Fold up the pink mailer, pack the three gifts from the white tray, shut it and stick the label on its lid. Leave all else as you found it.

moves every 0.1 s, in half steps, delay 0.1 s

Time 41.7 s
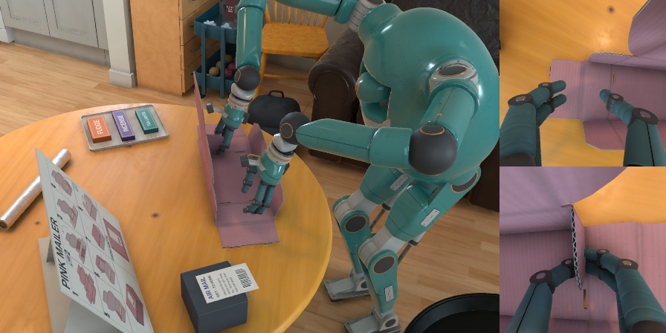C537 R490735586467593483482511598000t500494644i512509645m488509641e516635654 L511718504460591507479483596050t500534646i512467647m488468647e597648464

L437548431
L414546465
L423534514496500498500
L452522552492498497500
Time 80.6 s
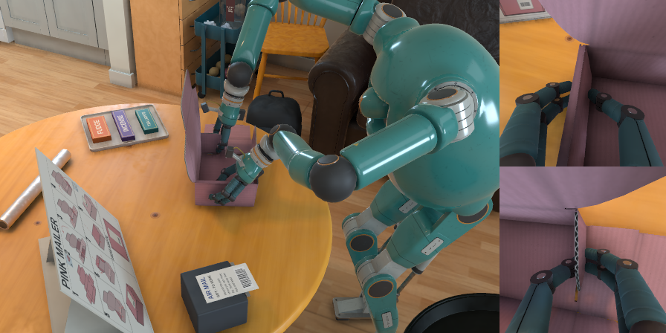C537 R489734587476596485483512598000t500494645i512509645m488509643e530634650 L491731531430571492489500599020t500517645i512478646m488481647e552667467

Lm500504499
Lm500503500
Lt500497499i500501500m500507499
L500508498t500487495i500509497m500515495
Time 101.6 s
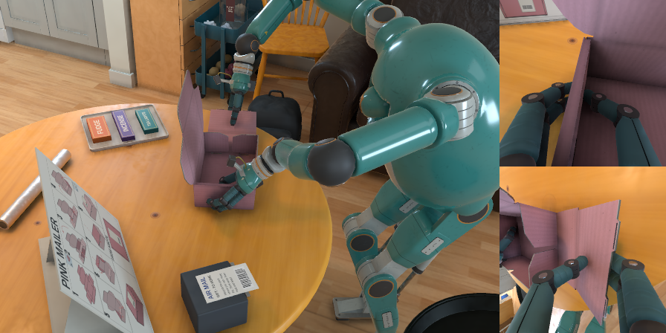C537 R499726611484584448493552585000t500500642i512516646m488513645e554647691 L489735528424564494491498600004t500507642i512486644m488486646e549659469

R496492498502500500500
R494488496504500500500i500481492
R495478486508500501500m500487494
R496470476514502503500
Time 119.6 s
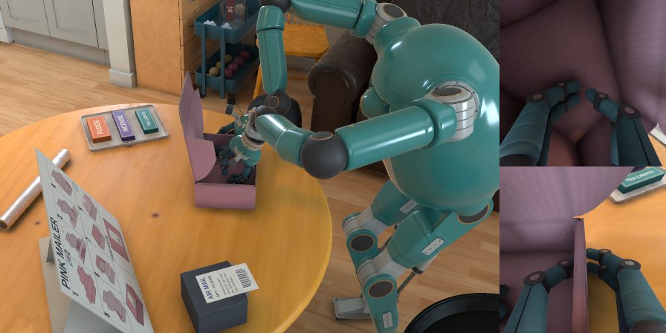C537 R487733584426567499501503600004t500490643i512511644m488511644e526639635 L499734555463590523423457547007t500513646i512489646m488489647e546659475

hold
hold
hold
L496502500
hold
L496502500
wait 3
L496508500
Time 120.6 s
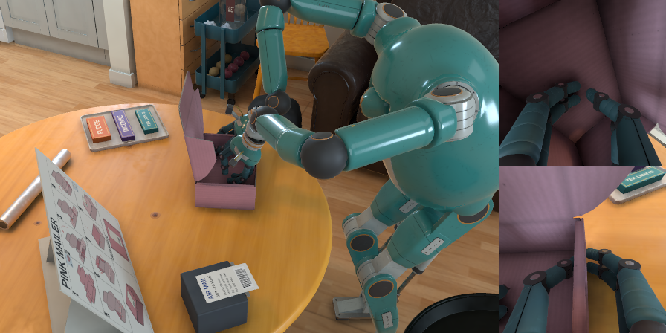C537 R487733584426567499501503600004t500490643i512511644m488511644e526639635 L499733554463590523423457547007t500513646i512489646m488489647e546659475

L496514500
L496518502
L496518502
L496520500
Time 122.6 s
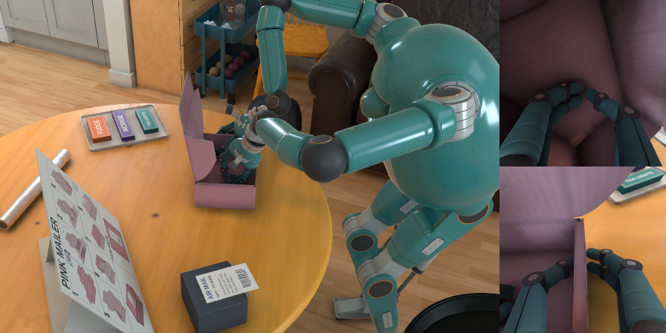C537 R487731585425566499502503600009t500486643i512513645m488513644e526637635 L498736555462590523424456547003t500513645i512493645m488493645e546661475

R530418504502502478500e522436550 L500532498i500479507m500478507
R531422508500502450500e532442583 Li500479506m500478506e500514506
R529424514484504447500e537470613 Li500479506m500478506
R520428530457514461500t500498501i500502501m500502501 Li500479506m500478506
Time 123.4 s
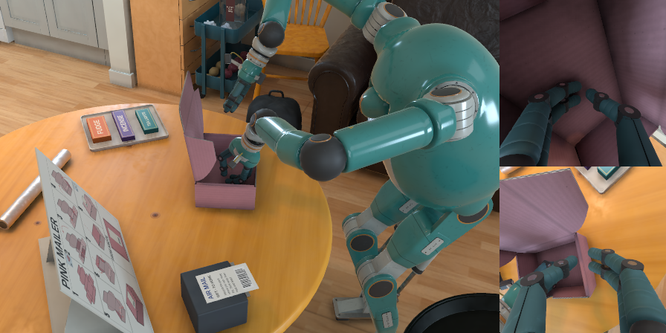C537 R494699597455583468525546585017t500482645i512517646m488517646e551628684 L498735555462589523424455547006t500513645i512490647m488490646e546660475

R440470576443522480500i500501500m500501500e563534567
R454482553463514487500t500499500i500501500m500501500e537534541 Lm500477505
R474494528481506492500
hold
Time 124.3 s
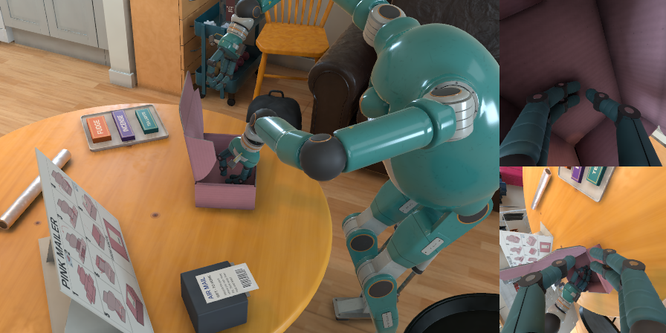C537 R484692611459572444543569558020t500481645i512518647m488518646e560635693 L498735555462589524424455547007t500513645i512489646m488489646e546660475

R422518500
R419518490t500504500i500495500m500495500 Li500479506m500477506
R434512473t500504500i500496500m500496500
R460506445502500498500t500503499i500497499m500497499 L504534494
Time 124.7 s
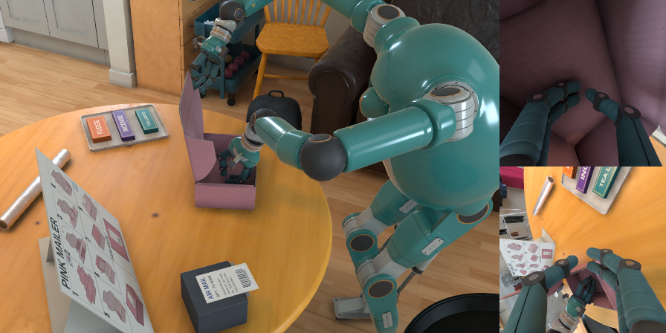C537 R469695608459572444543569558010t500485645i512513647m488513647e550639686 L498735555462589523424455547007t500513645i512489646m488489646e546660475

R490504427506502496500t500510496i500491497m500492497
R524500444513512491500t500502499i500498499m500498499
R552500470515524487500t500506498i500495498m500495498 Lm500478506
R562500479513532489500t500509496i500492497m500492497e505452486
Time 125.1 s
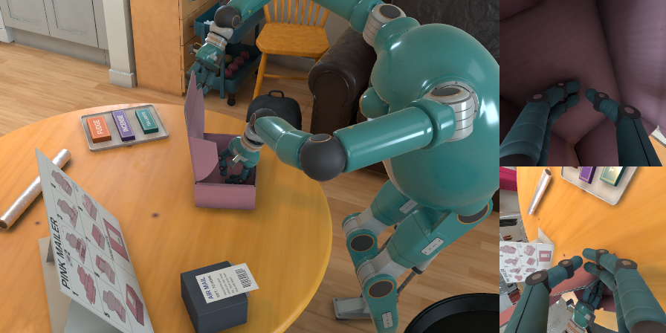C537 R473695598459579454553561559001t500491643i512508645m488510645e545633679 L498735555462589523424455547008t500513645i512488647m488488647e546660475

R558504472509534493500t500509496i500493497e499462482
R547506459502536498500t500493504i500506503m500503502e490476475
R535510457496536504500i500507503m500506503e482490471 Li500480505
R523512462493528508500m500507503e480502472
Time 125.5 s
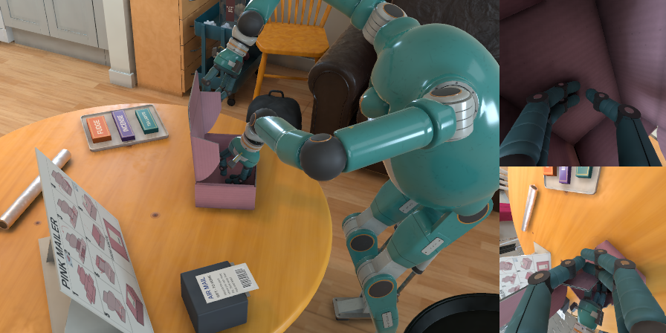C537 R484696591450580468567560544001t500491644i512509646m488509646e543628674 L498735555462589524424455547008t500513645i512488647m488488647e546660475

R515512467493520510500m500505502e482508479 Li500480505
R510512469493518512500e480510474 Lm500479505
R507510466493516514500
R499514456491510517500m500501500
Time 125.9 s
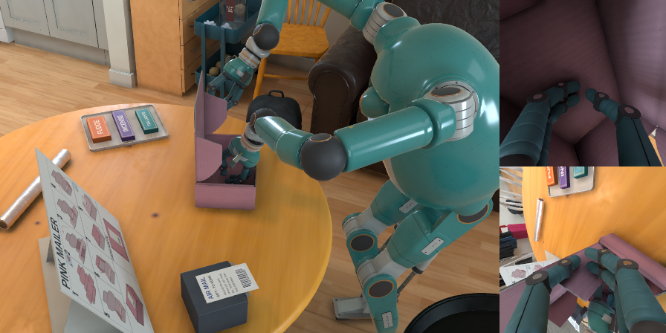C537 R486697585438573473567568531006t500489645i512511646m488513647e539629669 L498735555462589523424455547008t500513645i512488647m488488647e546660475

R488516445488504521500m500498499 L504534496
R476514448490500519500t500497501 Li500481505
R467510457493498517500
R462508473495500512500e484522475
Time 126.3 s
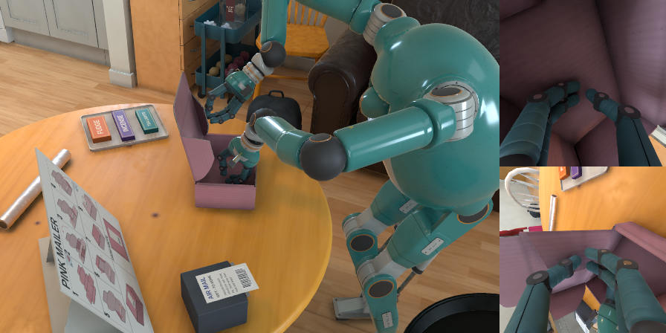C537 R482699575428561469556579525005t500489645i512511646m488512647e533637662 L498735555462589523424455547008t500513645i512488647m488488647e546660475

R463510485498500506500t500497501e489512481
R477506492t500497501e495506490
R490504497t500496501e498504496
hold
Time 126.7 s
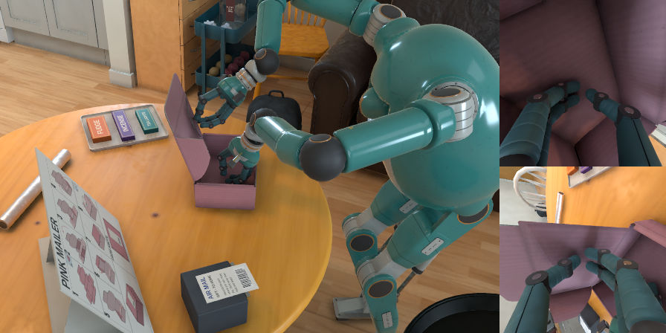C537 R477699573426559468554581524006t500488645i512511646m488512647e532638659 L498735555462589523424455547008t500513645i512488647m488488647e546660475

hold
Lm500480506
Rt500498501
R500502500t500493501i500505500m500504500 Li500482505
R520498500500500498500t500483501i500514500m500513500 Lm500480505
R546494498502500494500t500480500i500514500m500514500e504484502
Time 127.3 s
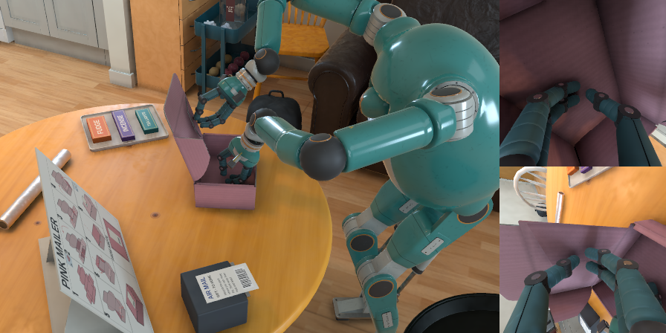C537 R478699573426559468554581524012t500484646i512513646m488514646e532638660 L498735555462589524424455547007t500513645i512488647m488488647e546660475

R577488492505502482500t500483499m500510500e503468486
R589480487510510471500t500489499e500450472
R558450476511528463500t500495499e494450443 Le500512504
R519422465509546459500t500504500e486464419
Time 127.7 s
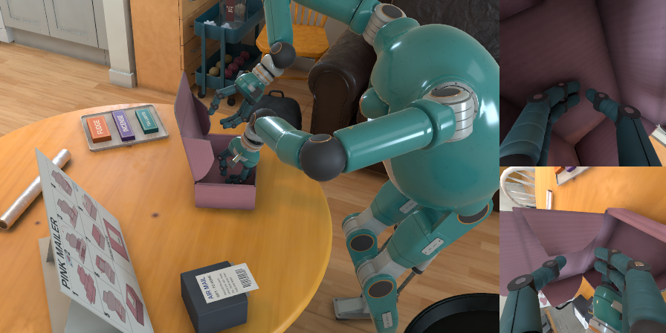C537 R495695571434571475567570524044t500464645i512526647m488526647e532629654 L498735555462590523424455547008t500513645i512488647m488488647e546660475

R497408460509550457500t500508500
R477390462509544461500t500508501
R458384469507532466500
R439398481502516472500
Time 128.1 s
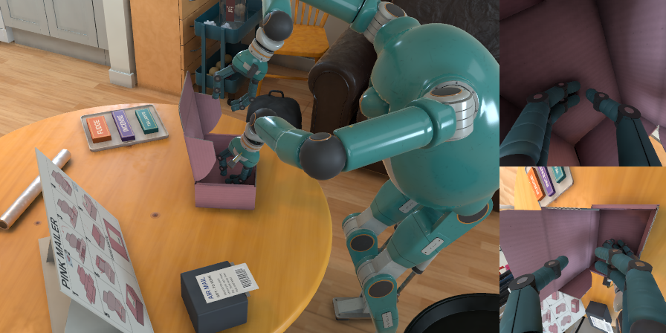C537 R494673563455589500589545500037t500472645i512526647m488526647e532620635 L498735555462589523424455547007t500513645i512488647m488489647e546660475

R418424492500504480500t500501500
R402460499499500488500
R400488500501500492500
R428502502
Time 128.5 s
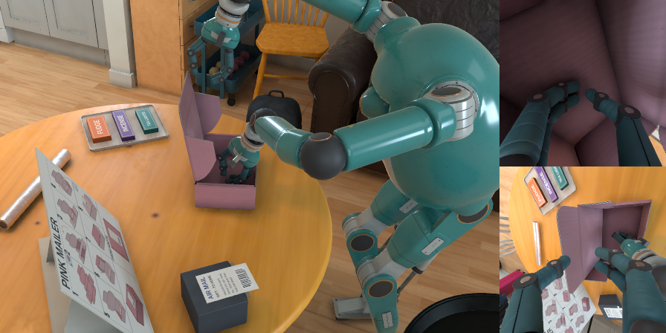C537 R477659562469595501595531497036t500473646i512526647m488526647e532620621 L498735555462590523424455547007t500513645i512488647m488489647e546660475

R464502503
R484502505 Li500482504
hold
hold
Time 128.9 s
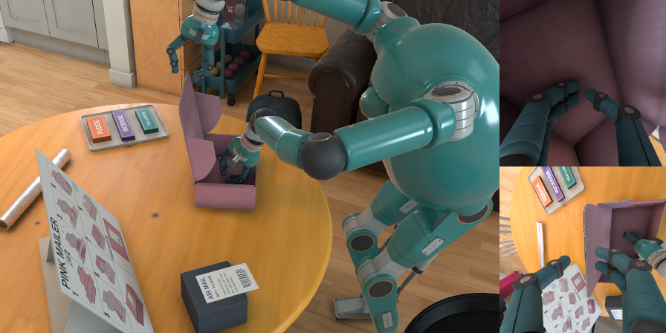C537 R470659562469595501595531497036t500473646i512526647m488526647e532621619 L498735555462590523424455547007t500513645i512488647m488489647e546660475

hold
Li500483505
hold
R496506500t500506500i500495500m500495500
R496524498
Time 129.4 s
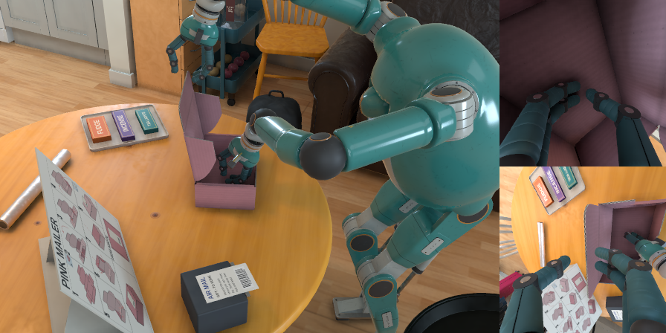C537 R470659562469595501595531497034t500474646i512525647m488525647e532621619 L498735555462590524424455547007t500513645i512489646m488489646e546660475

R498542498t500506500i500495500m500495500
R500546498500498498500t500506500i500495500m500495500
R502538500t500506500i500495500m500495500
R502528500t500506500i500495500m500495500
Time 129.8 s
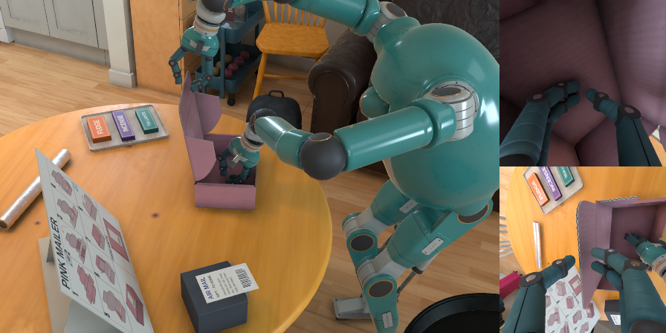C537 R471668562469595501595531498019t500482646i512519647m488518647e530625621 L498735555462590524424455547007t500513645i512489646m488489646e546660475

R500520500t500506500i500495500m500495500
Rt500505500i500495500m500495500
R496504500t500506500i500495500m500495500
Rt500506500i500495500m500495500
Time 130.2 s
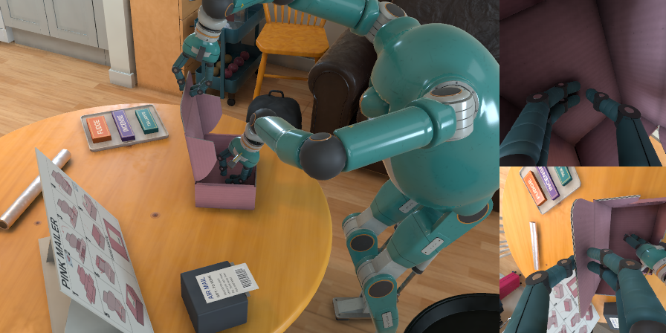C537 R471670562469595501595531498007t500489646i512513647m488513647e530626622 L498735555462590524424455547007t500513645i512489646m488489646e546660475

Rt500506500i500495500m500495500
Rt500501500i500498500m500499500
R498504498500500502500t500512494i500491496m500491496
R506504498499500508500t500523486i500482491m500482491
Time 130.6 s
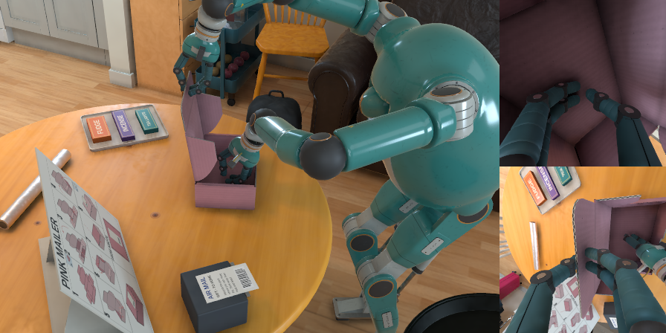C537 R471670562469595501595531498001t500492646i512510647m488510647e530626622 L498735555462590524424455547007t500513645i512489646m488489646e546660475

R516506499501500516500t500530479i500477487m500477487
R520510500500500520500t500528481i500478488
R524516498500500520500i500478489m500478489
R534526499500500520500 Li500483506
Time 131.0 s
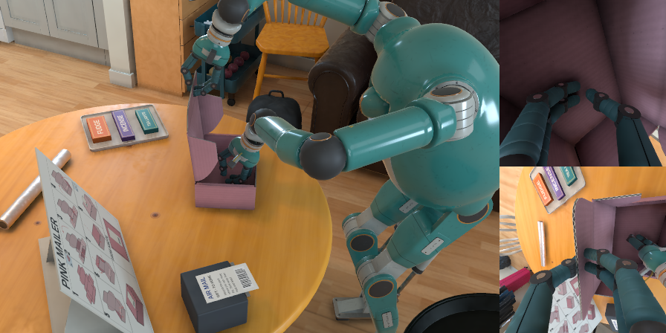C537 R476670562455590501589545498000t500494645i512509645m488509645e530624629 L498735555462590524424455547007t500513645i512489646m488489646e546660475

R538538499501500518500t500528482
R528552500501500518500e501500516
R512564499503500518500e498508506
R504572500505498518500e492522501
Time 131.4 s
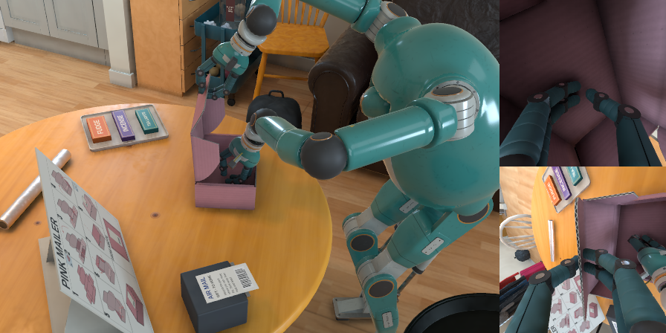C537 R483675562441581501580559497000t500494644i512508645m488508645e531622633 L498735555462589523424455547007t500513645i512489647m488489646e546660475

R500560500502498520500 Li500482505m500479506
R500538500501500512500t500525485i500476487m500477487
Ri500475485m500475485
Li500482505
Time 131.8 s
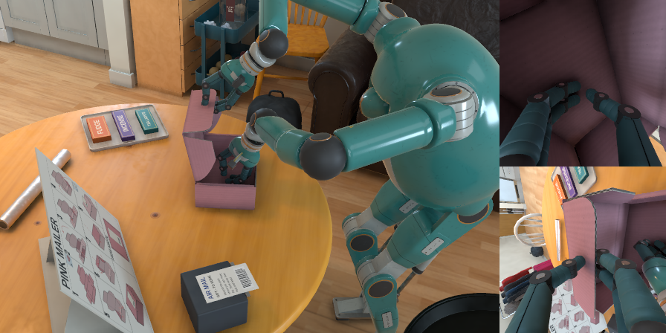C537 R483681562432573502573568498000t500495643i512510647m488510647e530625633 L498735555462589523424455547007t500513645i512489647m488489647e546660475

Lm500479506
R498518500t500517491i500481491m500482491
R506522500500500496500t500505498i500494498m500494498
R510530499500500498500t500499500i500501500m500501500
R494542500502500502500t500498500i500502499m500502499
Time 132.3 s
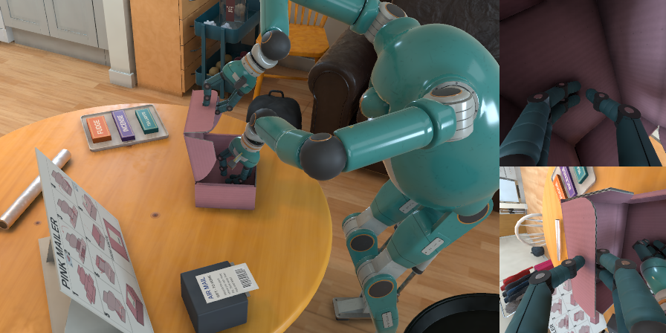C537 R485682562431572501572569498000t500494643i512511648m488511648e530625633 L498735555462589523424455547007t500513645i512489647m488489647e546660475

R478554500502500502500t500497500i500503499m500503499
R468558502t500498500i500503499m500503499
R462560501t500498500i500503499m500503499 Lm500478505
R462558501501500492500t500500499i500501498m500501498 Li500481505
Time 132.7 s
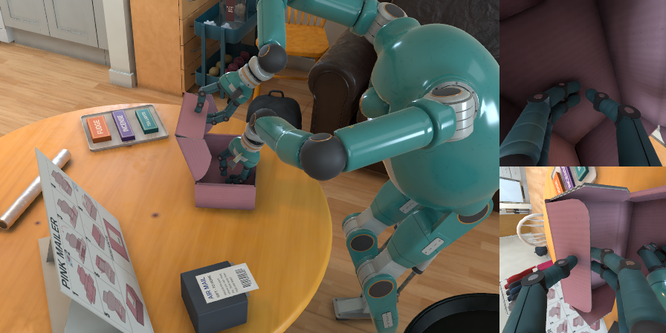C537 R479691562428570502570572498019t500481646i512517648m488517648e528631632 L498735555462589523424455547007t500513645i512489647m488489647e546660475

R464550501501500488500t500502499
R466534501501500488500i500499500m500499500
R474524502501500490500e498508496
R482516501501500490500
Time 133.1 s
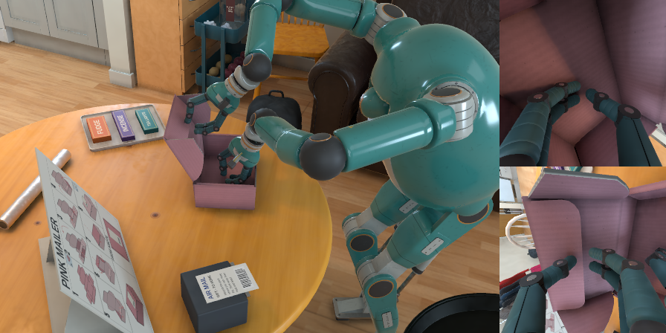C537 R473698562433574502574567498017t500482645i512516647m488516647e527635631 L498735555462589523424455547007t500513645i512489647m488489647e546660475

R488510501t500501501 Li500482504
R492510501500500496500
R494508502
hold
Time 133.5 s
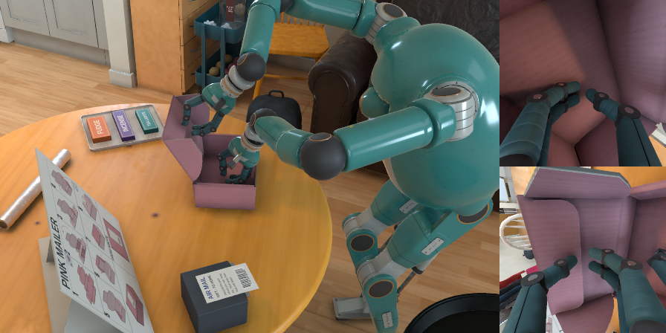C537 R472698562435576502576565498015t500483646i512516647m488516647e527635630 L498735555462589523424455547007t500513645i512488646m488489646e546660475

hold
R532508500500500502500t500495500i500505500m500505500 L504528494t500505500i500476504m500473504
R572508503t500484500i500513500m500513500 L504520494i500475504m500471504
R602504510500500498500t500473499i500521500m500521500e505482514 L507502492496498496500i500474503m500471504
R615500519501500490500t500470498i500520500m500520500e507478519 L507480486496496494500t500502500m500473503
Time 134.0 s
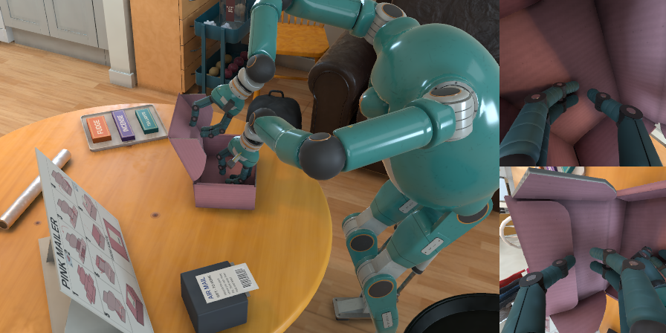C537 R483699562434576501576566498033t500474646i512524647m488524647e527633633 L497734555462590523424456547017t500517646i512483647m488483647e546659475

R613498543502502480500t500476497e509478541 L502434476495496492500
R599498572500502470500t500485498e514478573 L497392464493492489500i500498500m500489500
R574500608499502458500t500501501 L506394446493484487500i500514498m500514498
R548506630500502448500t500510502 L522428427493476483500i500518497m500521497
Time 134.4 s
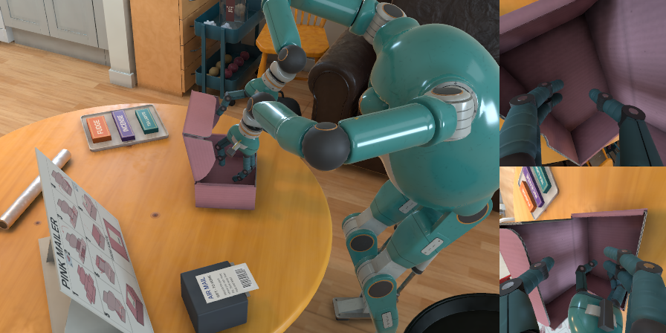C537 R506699574448585501585552498077t500446643i512540647m488540647e531629649 L498717548467593518418463544038t500518646i512465649m488460650e549646471

R511504615496508452500t500511502i500501500m500501500 L533450404493472481500i500514498m500519497
R477502591495516462500t500507501 L543462389493470481500m500511498
R448500580494524471500 L547468383495474488500
R427498583494528477500e523508540 L545474387496478494500
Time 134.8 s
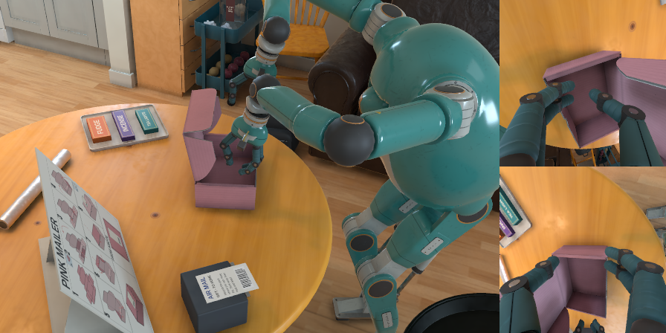C537 R507699597477597501597523489067t500457646i512541647m488541647e539632670 L506706527476597508407475527020t500518646i512481647m488481647e561639457

R409494589496530480500e512506523 L544478391498482494500i500501500e583480436
R399492593498528480500e500512506 L542482393498484496500e587476442
R406490579499524484500e491512491 L533488410498486498500e576484454
R421494560501518490500e483512481 L527496434500488496500
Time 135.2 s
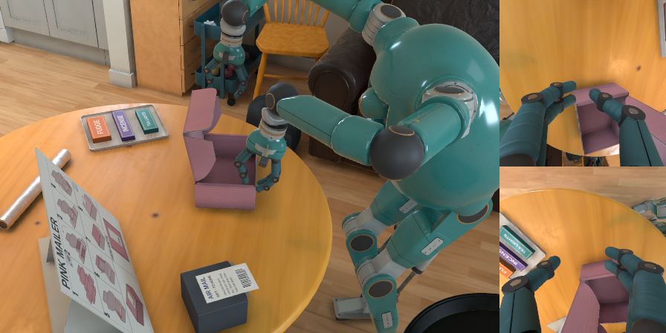C537 R487698617493600500595506468066t500457646i512541647m488541647e540634672 L516701503478597503404478514019t500518645i512482647m488482647e579635444

R426492552501516492500e480510472 L522496444500490496500
R434496549501514492500 L522498448498492498500
R460496531500508496500 L513500467
hold
